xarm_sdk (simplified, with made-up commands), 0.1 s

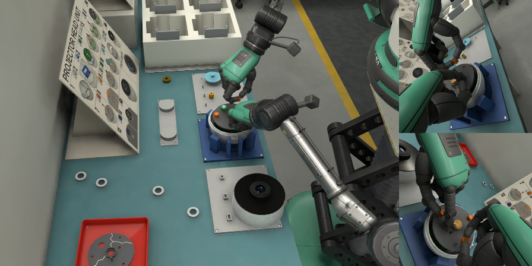R 440 -31 910, 1 0 -100, 75 66 1, 1, tips 17 35 106, 18 57 108, 7 45 63, -10 42 56, -22 42 51. L 412 69 885, 5 -8 -100, -43 90 -10, 0, tips 33 -78 95, 29 -111 121, 5 -40 64, -10 -37 59, -22 -38 55. Base. Camera 502 860 1672, 3 -71 -71, -100 -4 0
right.set_servo_cartesian([439.8, -31.0, 910.0, 179.7, 0.2, 131.4])
right.set_gripper_position(9)
right.move_thumb(17.2, 35.0, 105.8)
right.move_index(18.4, 56.6, 108.2)
right.move_middle(6.7, 45.4, 62.5)
right.move_ring(-10.0, 42.4, 56.1)
right.move_little(-22.0, 42.2, 50.9)
left.set_servo_cartesian([412.2, 69.1, 885.1, -174.4, 0.6, -154.4])
left.set_gripper_position(0)
left.move_thumb(32.6, -77.8, 94.9)
left.move_index(28.8, -111.3, 120.9)
left.move_middle(5.3, -40.3, 64.2)
left.move_ring(-9.7, -37.4, 58.6)
left.move_little(-22.0, -37.7, 54.7)
base.move(0.0, 0.0, 0.0)

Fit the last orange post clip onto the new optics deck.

right.set_servo_cartesian([441.4, -32.2, 908.8, 179.7, 0.2, 131.4])
right.set_gripper_position(2)
right.move_thumb(20.2, 52.6, 95.4)
right.move_index(22.5, 39.7, 96.5)
right.move_middle(6.8, 44.6, 63.0)
right.move_ring(-10.5, 41.9, 56.7)
right.move_little(-21.7, 42.2, 50.7)
left.set_servo_cartesian([411.7, 70.0, 876.2, -177.0, 0.7, -154.6])
left.move_thumb(32.7, -78.5, 94.7)
left.move_index(28.8, -102.2, 124.0)
left.move_middle(5.2, -39.5, 65.0)
left.move_ring(-9.8, -37.5, 59.1)
left.move_little(-21.7, -37.7, 55.1)
